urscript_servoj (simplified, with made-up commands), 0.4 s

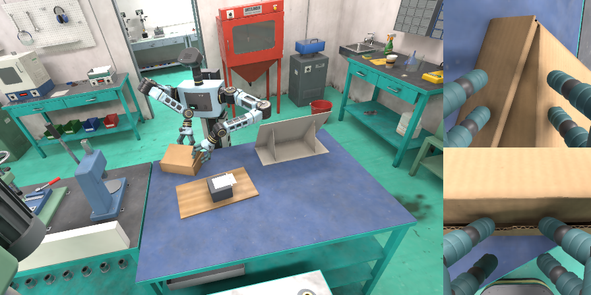R joints 128 6 -123 128 -109 63 36, 401 -10 77, 57 -1 -82, -1 -100 0, 36, tips 18 -26 131, 19 26 131, -19 26 131, -19 -26 131. L joints 76 66 -85 118 -93 40 -14, 498 125 85, 38 -60 -70, 30 -64 71, 48, tips 18 32 131, 19 -32 131, -19 -33 131, -19 36 131. Torso joints 671. Base. Camera 1461 707 936, -74 -32 -58, -31 94 -13
right: servoj([2.2323, 0.1039, -2.1513, 2.2292, -1.9008, 1.0980, 0.6302])
right: rq_move(174)
right: set_thumb([0.018, -0.026, 0.131])
right: set_index([0.019, 0.026, 0.131])
right: set_middle([-0.019, 0.026, 0.131])
right: set_ring([-0.019, -0.026, 0.131])
left: servoj([1.3283, 1.1591, -1.4904, 2.0605, -1.6195, 0.7062, -0.2433])
left: rq_move(144)
left: set_thumb([0.018, 0.032, 0.131])
left: set_index([0.019, -0.032, 0.131])
left: set_middle([-0.019, -0.033, 0.131])
left: set_ring([-0.019, 0.036, 0.131])
set_torso([0.671])
set_base([0.000, 0.000, 0.0000])

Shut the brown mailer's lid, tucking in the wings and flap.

right: servoj([2.2651, 0.1082, -2.0950, 2.2934, -1.8604, 1.1412, 0.6675])
right: rq_move(172)
right: set_thumb([0.019, -0.026, 0.131])
left: servoj([1.2637, 1.1846, -1.5277, 2.1066, -1.8093, 0.5890, -0.1835])
left: set_index([0.019, -0.033, 0.131])
left: set_ring([-0.019, 0.025, 0.130])
set_base([0.000, 0.000, -0.0004])
